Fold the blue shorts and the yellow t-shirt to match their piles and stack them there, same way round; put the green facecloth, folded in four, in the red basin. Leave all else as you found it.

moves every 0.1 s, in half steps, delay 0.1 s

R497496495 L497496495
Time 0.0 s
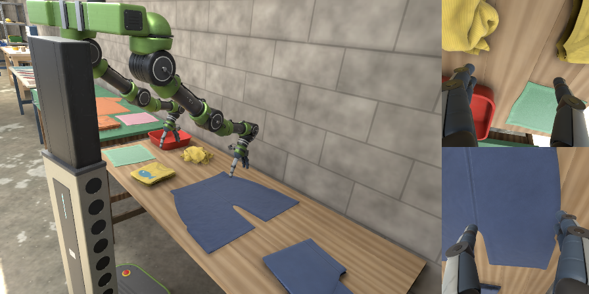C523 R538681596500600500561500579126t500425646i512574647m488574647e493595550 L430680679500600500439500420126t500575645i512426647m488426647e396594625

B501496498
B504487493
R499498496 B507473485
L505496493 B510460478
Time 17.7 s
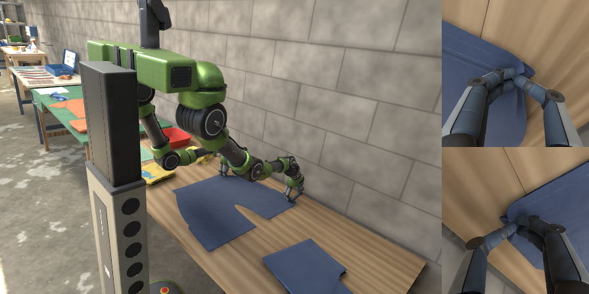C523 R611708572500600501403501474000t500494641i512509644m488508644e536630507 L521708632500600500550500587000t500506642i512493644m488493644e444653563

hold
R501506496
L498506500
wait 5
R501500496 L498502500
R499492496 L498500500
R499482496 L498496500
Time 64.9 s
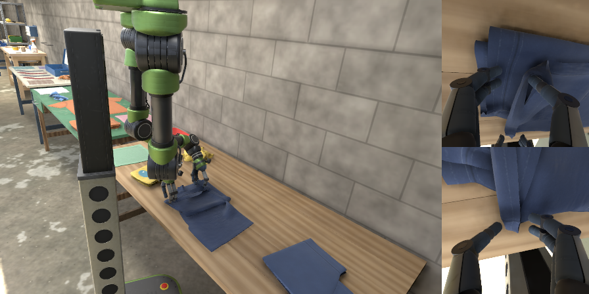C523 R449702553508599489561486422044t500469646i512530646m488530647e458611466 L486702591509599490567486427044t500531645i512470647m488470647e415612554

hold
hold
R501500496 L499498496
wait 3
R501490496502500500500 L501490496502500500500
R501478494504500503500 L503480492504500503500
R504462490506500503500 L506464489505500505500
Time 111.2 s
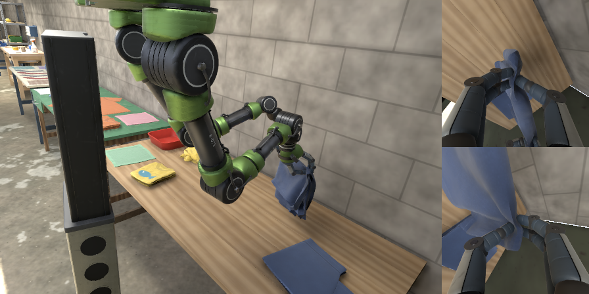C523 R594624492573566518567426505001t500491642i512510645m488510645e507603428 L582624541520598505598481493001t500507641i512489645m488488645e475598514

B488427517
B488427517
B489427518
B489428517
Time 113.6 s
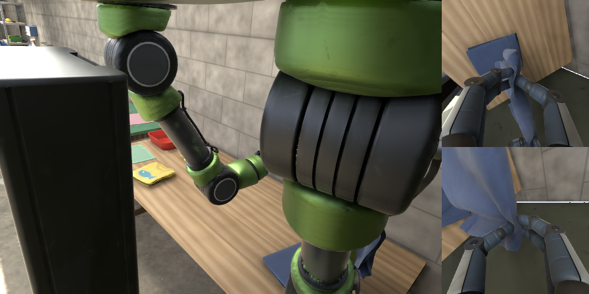C523 R621624422568566530565426517001t500491642i512510645m488510645e548603340 L601624468519598508598481510001t500507641i512489645m488488645e502598419

R499498496
hold
hold
hold
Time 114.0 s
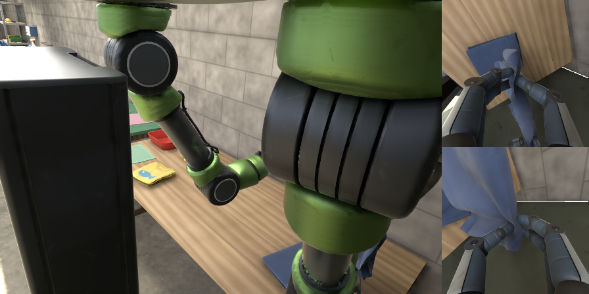C523 R622624421568566530565426517001t500491642i512510645m488510645e548603340 L601624467518598508598481510001t500507641i512489645m488488645e502598419

hold
hold
hold
hold
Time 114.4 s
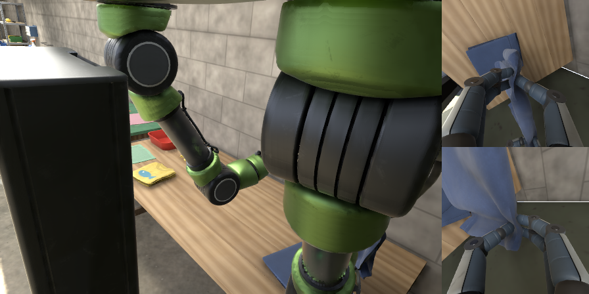C523 R622624421568566530565426517001t500491642i512510645m488510645e548603340 L601624468518598508598481510001t500507641i512489645m488488645e502598419

hold
hold
hold
hold
hold
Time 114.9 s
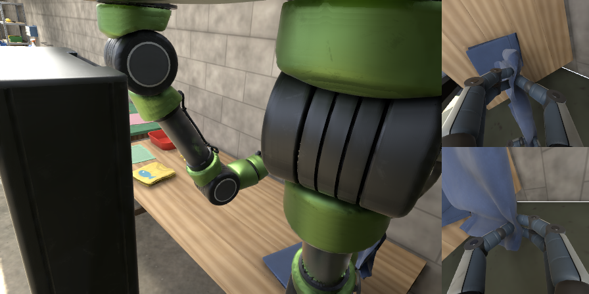C523 R622624421568566530565426517001t500491642i512510645m488510645e548603340 L601624468518598508598481510001t500507641i512489645m488488645e502598419

R500498500 L500498500
R502498502 L499498504
R505498507 L501498506
R506498511500498500500 L502496510
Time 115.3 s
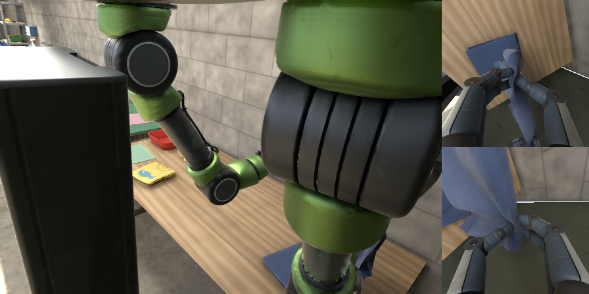C523 R622624421568566530565426517001t500491642i512510645m488510645e549603340 L601624468518598508598481510001t500507641i512489645m488488645e502598420

R508496513 L504496515
R509496518502498502500 L505496517
R513496520502498502500 L507498519502500498500
R515498521 L507498521
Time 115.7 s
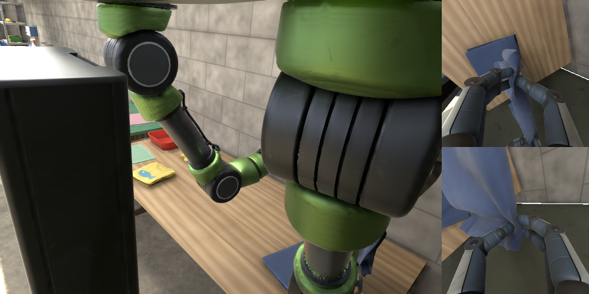C523 R623624424568567531565426517001t500491642i512510645m488510645e550602342 L602624470518598508598481510001t500507641i512489645m488488645e503597421

R517498523500496502500 L508498524
R518498527500496502500 L510496528502498500500
R522498530500496502500 L512496530
R523498532500496502500 L513496530
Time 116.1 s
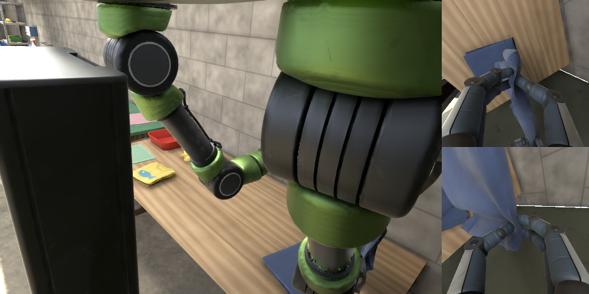C523 R626624428566568532566427518001t500491642i512510645m488510645e553599345 L604624474519598509598480510001t500507641i512489645m488488645e505595423

R526498530499496504500 L515498531502498498500
R526498530499496504500 L518498529
R526498528497496504500 L518498527
R526498526497496504500 L518498527
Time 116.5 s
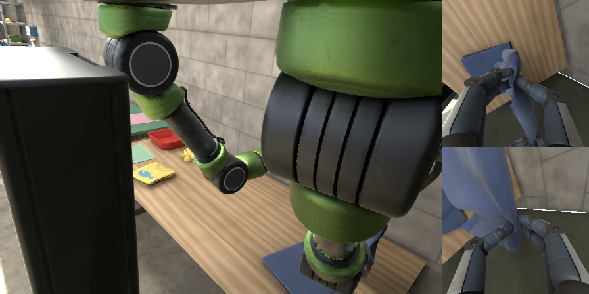C523 R630624434564569533567428520001t500491642i512510645m488510645e556596350 L607624479519598510597480510001t500507641i512489645m488488645e507593425

R526498526497496504500 L518496525
R527498524497496504500 L519498523502498498500
R529498525497496504500 L521498521
R529500523497496504500 L521502519
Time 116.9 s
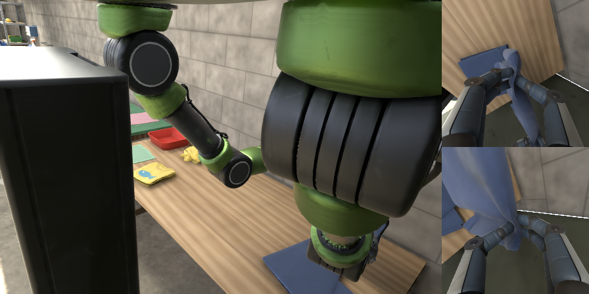C523 R634624438562571533568430522001t500491642i512510645m488510645e560591354 L610624483519598510597480511001t500507641i512489645m488488645e510589428

R527502520497496504500 L521504519
R527506518495496503500 L520508517
R526510516495498503500 L520512515500498498500
R524514514495498503500 L518516513
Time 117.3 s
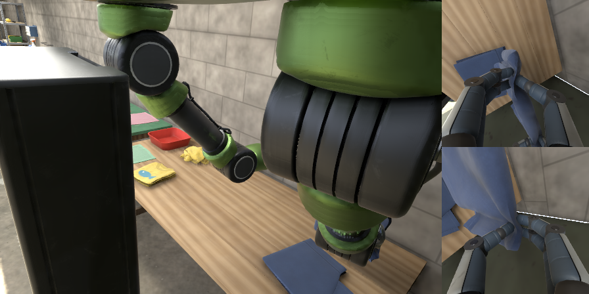C523 R639625442560573533569432525001t500491642i512510645m488510645e565586359 L614625486519597511597479511001t500507641i512489645m488488645e513586430

R522518512495498503500 L517518511503498496500
R519520509495498503500 L515518508
R517518507495498503500 L513516506
R516516504497498504500 L514514504
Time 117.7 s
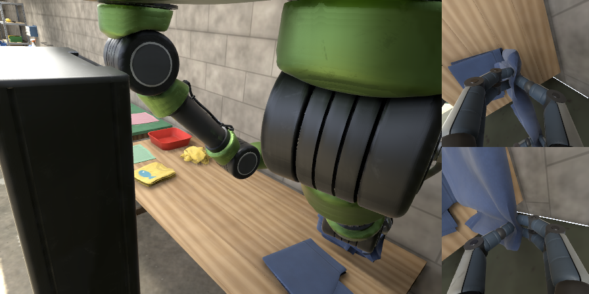C523 R642628444558575532570434527001t500491642i512510645m488510645e568581362 L617628488521597512597478512001t500507641i512489645m488488645e515584432

R514514502497498504500 L512512504
R512512502 L510510502
R508510501 L506508501
R506506501498500502500 L504506501
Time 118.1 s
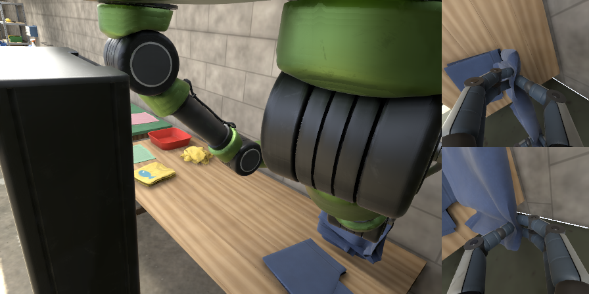C523 R645631445557576531571435529001t500491642i512510645m488510645e571577364 L619631489521597512597478512001t500507641i512489645m488488645e517582432

R502502498
hold
hold
hold
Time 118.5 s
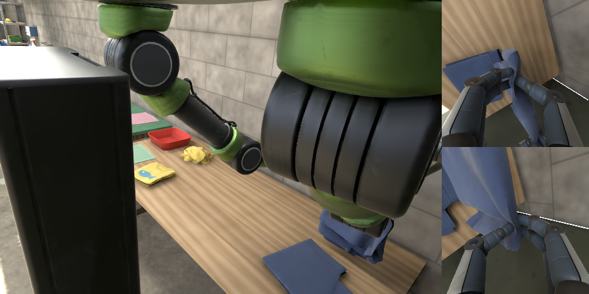C523 R646632446556577531571436529001t500491642i512510645m488510645e572575365 L620632490521597512597478512001t500507641i512489645m488488645e518581433

hold
hold
hold
hold
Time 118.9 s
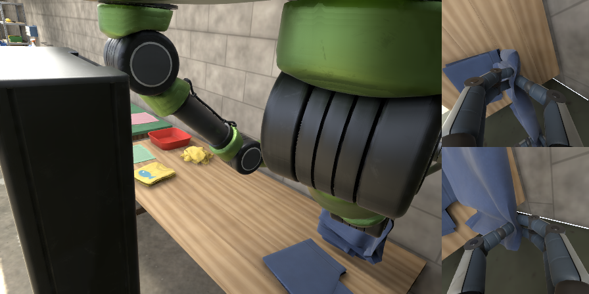C523 R646632446556577531571436529001t500491642i512510645m488510645e572575366 L620632490521597512597478512001t500507641i512489645m488488645e518581433

hold
L496496497
hold
hold
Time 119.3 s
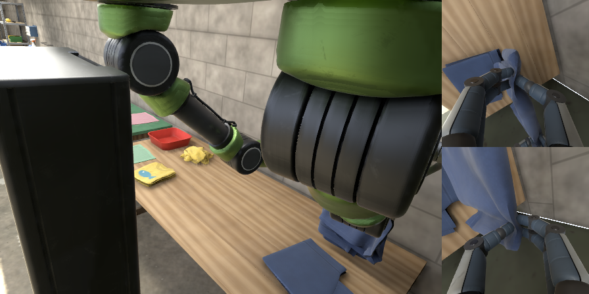C523 R646632446556577531571436529001t500491642i512510645m488510645e572575366 L620632490521597512597478512001t500507641i512489645m488488645e518581433

R495498495 L493498495
R491500493 L489500494500498498500
R483504489 L483504491
R480506487 L478506488
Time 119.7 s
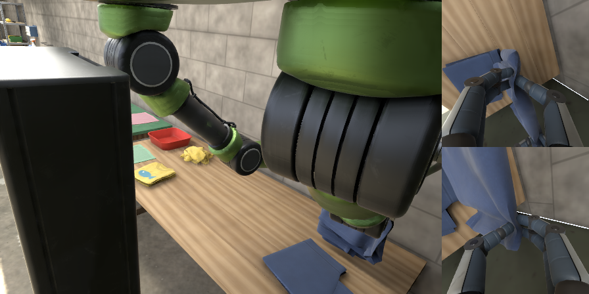C523 R645632446556577531571436529001t500491642i512510645m488510645e572575365 L619632489521597512597477512001t500507641i512489645m488488645e517581432

R474510484 L472510486500500498500
R471512481500498498500 L470512485
R467518481 L466518483500500498500
R467522479 L465522480500498498500
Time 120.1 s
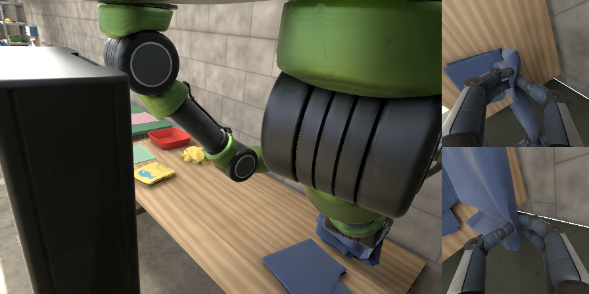C523 R641634444556577531571436529001t500491642i512510645m488510645e569579363 L615634487522597512596476512001t500507641i512489645m488488645e514586430

R465530478 L463530478501498496500
R465536476498498500500 L463536478
R465544476498498502500 L465544478501498496500
R465550476 L465548478501498496500
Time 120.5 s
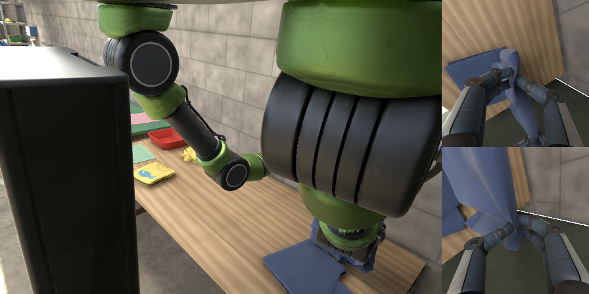C523 R636639441556577531570436530001t500491642i512510645m488510645e565585360 L610639485524596513596475513001t500507641i512489645m488488645e508591427

R467554477498498502500 L465554478501498496500
R467556477498498502500 L467556477503496496500
R469556477496498501500 L467558477503496496500m500518492
R467558477496498501500 L467558477503496496500
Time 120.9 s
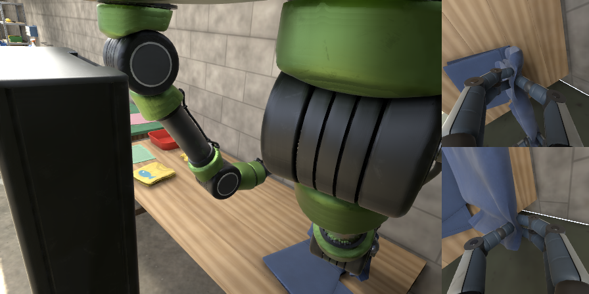C523 R631647438555577531571437532001t500491642i512510645m488510645e562589356 L605647482525596514595473514001t500507641i512489645m488488645e503596424

R467556477496498501500 L465556476501498494500
R464554474497498504500 L463552476501498494500
R464550474497498504500 L461552476
R460550473 L460550473503498496500
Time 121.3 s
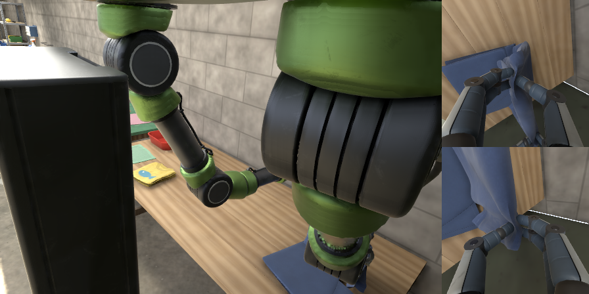C523 R627656434554579530571438534001t500491642i512510645m488510645e559592354 L601656478528595515594470516001t500507641i512489645m488488645e497600420

R460548473498498502500 L460548473503496496500
R460548471496498501500 L458548473503496494500
R460546471495498503500 L458546473
R458546471 L456546473501498494500
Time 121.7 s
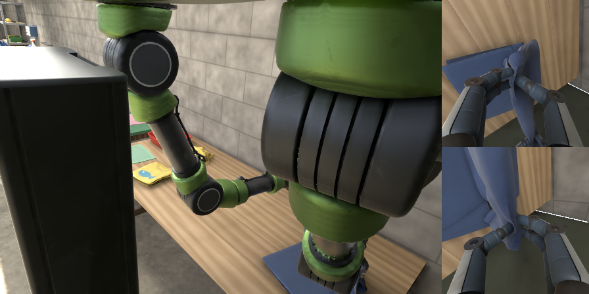C523 R621664431553580529571440535001t500491642i512510645m488510645e556596350 L595664474529594516593468517001t500507641i512489645m488488645e491604416

R458544471497498504500 L456544473501498496500
R456544471497498504500 L456546473501498496500
R456544471497498504500 L456544471501498496500
R454544471495498503500 L456544471503498496500
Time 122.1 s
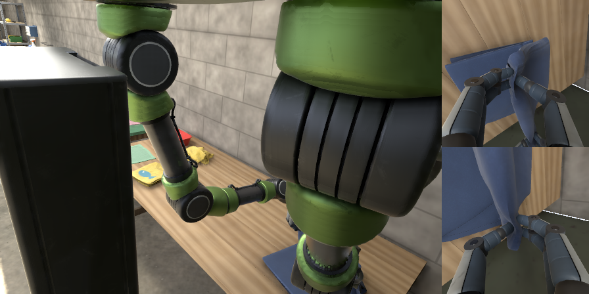C523 R614671427551581528572442537001t500491642i512510645m488510645e552599347 L588671471531593517592466518001t500507641i512489645m488488645e484607411

R456542471495498503500 L454542471503498496500
R456542471495498503500 L454542471503500496500
R456542471497498506500 L454542473503500496500
R456542471497498506500t500521489 L452542472501500496500
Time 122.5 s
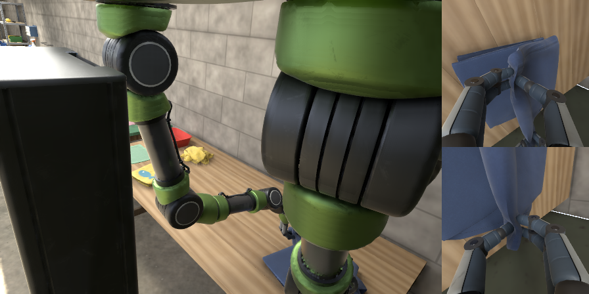C523 R608678423549583527573444539001t500491642i512510645m488510645e549601343 L582678466533593518592464518001t500507641i512489645m488488645e478609407

R454540471495498505500 L452542470501500496500
R454540471495498505500 L454540471503500496500
R454540471495498505500 L454540471503500496500
R456538471495498505500t500521488 L454538473
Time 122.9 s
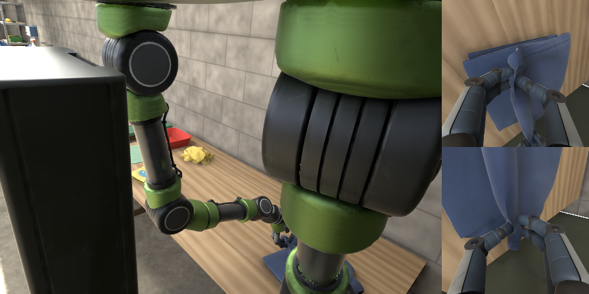C523 R601685418547585525574447541001t500491642i512510645m488510645e546603340 L575684462535592519591462517001t500507641i512489645m488488645e472611403

R458534473497498506500 L456536473501500496500
R462532474497498506500 L459532475
R465528478497498506500 L463528478
R469524479 L467524481502500498500
